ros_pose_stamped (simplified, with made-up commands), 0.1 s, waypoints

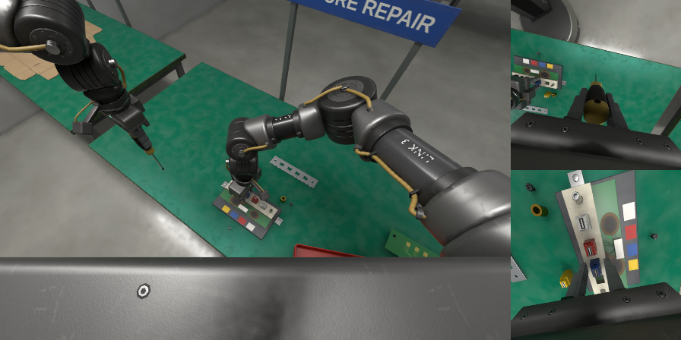R 421 31 836, 0 0 -100, -81 59 0, 30. L 471 301 1074, -1 0 -100, 60 80 0, 32. Base. Head 0 60. Camera 117 0 1527, 50 0 -87, 0 -100 0
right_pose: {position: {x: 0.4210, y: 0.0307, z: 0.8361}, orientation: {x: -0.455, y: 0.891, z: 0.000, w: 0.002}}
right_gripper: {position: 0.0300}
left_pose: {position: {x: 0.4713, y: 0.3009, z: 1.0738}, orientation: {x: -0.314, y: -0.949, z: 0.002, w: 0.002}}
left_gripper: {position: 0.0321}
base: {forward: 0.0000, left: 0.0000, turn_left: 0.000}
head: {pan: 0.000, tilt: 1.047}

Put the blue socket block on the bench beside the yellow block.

right_pose: {position: {x: 0.4209, y: 0.0311, z: 0.8368}, orientation: {x: -0.454, y: 0.891, z: -0.001, w: 0.000}}
right_gripper: {position: 0.0100}
left_pose: {position: {x: 0.4714, y: 0.3012, z: 1.0737}, orientation: {x: -0.322, y: -0.947, z: 0.002, w: 0.002}}
left_gripper: {position: 0.0000}
base: {forward: 0.0003, left: 0.0000, turn_left: 0.000}
head: {pan: 0.011, tilt: 1.043}
